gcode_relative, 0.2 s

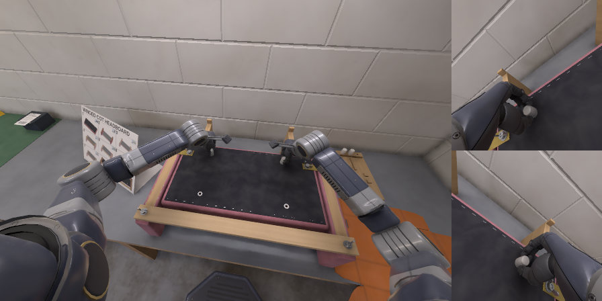R 599 -168 175, -1 0 -100, 100 1 -1, 13, tips 17 31 124, 24 61 126, 7 58 125, -10 43 56, -22 42 50. L 597 158 173, -1 0 -100, -100 -1 1, 12, tips 11 -33 123, 24 -61 125, 5 -59 125, -10 -43 56, -22 -42 51. Base. Camera 114 12 738, 66 10 -75, 16 -99 0

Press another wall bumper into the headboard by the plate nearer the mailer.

T1 G91 G1 X-0.8 Y0.2 Z-2.6 A0.0 B0.0 C0.0 S0.6
T1 M100 (thumb) -1.8 -6.5 3.9
T1 M100 (index) 1.1 4.7 2.1
T1 M100 (middle) 0.3 3.2 1.1
T2 G91 G1 X-0.4 Y0.1 Z-2.2 A0.0 B0.0 C0.0 S0.6
T2 M100 (thumb) -2.0 6.6 5.5
T2 M100 (index) 1.2 -3.1 2.4
T2 M100 (middle) -0.4 -2.8 2.1
